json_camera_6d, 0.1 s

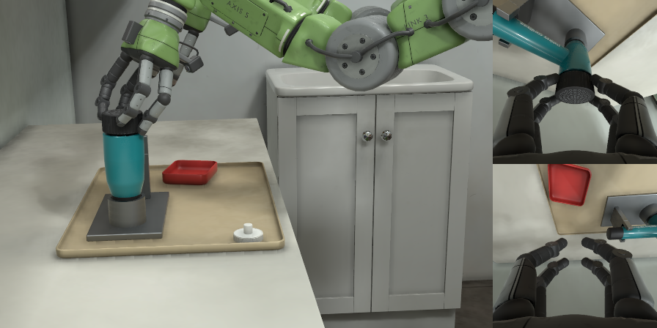R -146 -163 1311, -42 88 23, 2 26 -97, 21, tips 18 -19 146, 18 18 147, -18 18 147, -18 -18 147. L -181 -67 1080, -37 93 -6, 60 19 -78, 44, tips 19 30 145, 18 -30 146, -18 -29 146, -18 30 146. Base. Camera 384, -2 -97 -26
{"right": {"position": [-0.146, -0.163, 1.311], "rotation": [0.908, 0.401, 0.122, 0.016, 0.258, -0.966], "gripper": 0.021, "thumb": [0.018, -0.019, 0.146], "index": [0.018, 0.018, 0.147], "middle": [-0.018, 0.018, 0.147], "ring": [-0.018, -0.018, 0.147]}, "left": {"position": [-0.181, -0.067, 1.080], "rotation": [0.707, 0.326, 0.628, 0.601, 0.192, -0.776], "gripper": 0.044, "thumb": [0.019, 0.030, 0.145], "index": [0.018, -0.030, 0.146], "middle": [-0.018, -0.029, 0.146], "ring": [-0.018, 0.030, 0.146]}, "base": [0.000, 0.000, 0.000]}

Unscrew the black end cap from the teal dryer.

{"right": {"position": [-0.146, -0.163, 1.311], "rotation": [0.908, 0.400, 0.122, 0.017, 0.257, -0.966], "gripper": 0.021, "thumb": [0.018, -0.018, 0.147], "index": [0.018, 0.018, 0.147], "middle": [-0.018, 0.018, 0.147], "ring": [-0.018, -0.018, 0.147]}, "left": {"position": [-0.182, -0.067, 1.081], "rotation": [0.464, 0.280, 0.841, 0.852, 0.120, -0.510], "gripper": 0.029, "thumb": [0.018, 0.004, 0.136], "index": [0.018, 0.009, 0.130], "middle": [-0.018, 0.006, 0.131], "ring": [-0.018, -0.008, 0.130]}, "base": [0.000, 0.000, 0.000]}
